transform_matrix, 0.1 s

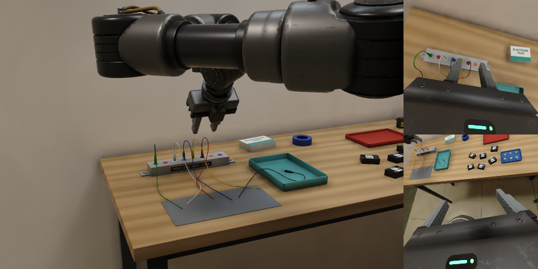R 413 -40 236, 34 68 -65, 86 -51 -7, 110. L 417 676 113, 43 46 -78, 73 -68 0, 39. Camera -477 211 391, 85 45 -28, 46 -89 -2
right matrix: 0.377 0.860 0.344 0.413 0.534 -0.506 0.678 -0.040 0.757 -0.072 -0.650 0.236; gripper: 0.110
left matrix: 0.528 0.732 0.431 0.417 0.570 -0.681 0.460 0.676 0.630 0.003 -0.777 0.113; gripper: 0.039

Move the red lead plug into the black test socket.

left matrix: 0.529 0.733 0.428 0.413 0.570 -0.680 0.461 0.671 0.628 0.000 -0.778 0.124; gripper: 0.044
